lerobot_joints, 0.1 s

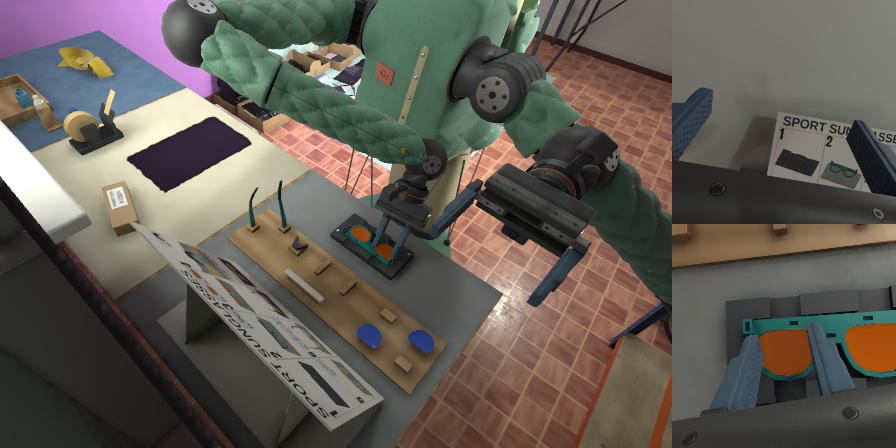R joints 105 -6 -107 125 62 -85 -56, 452 265 35, 54 11 -83, 21 -98 1, 37. L joints 6 69 27 138 42 -62 -138, 627 497 391, 100 2 -9, 2 -100 0, 110. Torso joints 462. Camera 923 553 719, -48 -45 -75, -72 69 5
{"right_j1.pos": 104.6, "right_j2.pos": -6.4, "right_j3.pos": -106.5, "right_j4.pos": 124.6, "right_j5.pos": 62.0, "right_j6.pos": -84.6, "right_j7.pos": -56.1, "right_grip.pos": 33, "left_j1.pos": 6.1, "left_j2.pos": 68.8, "left_j3.pos": 26.7, "left_j4.pos": 138.4, "left_j5.pos": 41.9, "left_j6.pos": -62.1, "left_j7.pos": -137.7, "left_grip.pos": 100, "t1.pos": 462.2}

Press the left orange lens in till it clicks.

{"right_j1.pos": 105.9, "right_j2.pos": -3.4, "right_j3.pos": -105.0, "right_j4.pos": 125.8, "right_j5.pos": 63.7, "right_j6.pos": -84.2, "right_j7.pos": -57.8, "right_grip.pos": 44, "left_j1.pos": 6.2, "left_j2.pos": 68.9, "left_j3.pos": 26.7, "left_j4.pos": 138.6, "left_j5.pos": 41.9, "left_j6.pos": -62.3, "left_j7.pos": -137.6, "left_grip.pos": 100, "t1.pos": 462.8}
